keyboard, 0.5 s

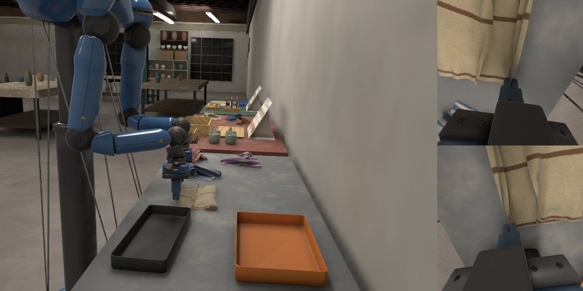R -140 495 1315, 1 100 0, 100 -1 1, 2. L -143 495 1526, 1 100 0, -100 1 -1, 2. Base. Camera 1342, 1 22 98, 100 -4 0

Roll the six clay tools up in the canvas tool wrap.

R> d37 r40 w1 l3 x2 L> d37 r39 l3 z3
